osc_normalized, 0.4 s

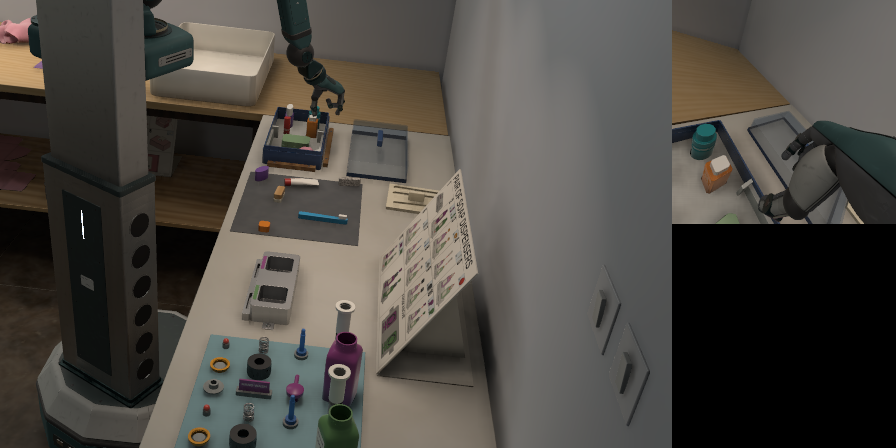R 590 -208 131, 11 14 -98, 79 -61 0, 37, tips 15 11 124, 15 82 125, 7 44 74. Base. Camera -1257 -1331 1026, 75 43 -51, 54 -84 10

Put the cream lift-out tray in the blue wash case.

[-0.326, -0.616, 0.004, -0.024, 0.025, -0.267, 0.21, 0.000, 0.000, 0.000, 0.000, 0.000, 0.000, 0.000, 0.000, 0.000, 0.000, 0.000, 0.000]
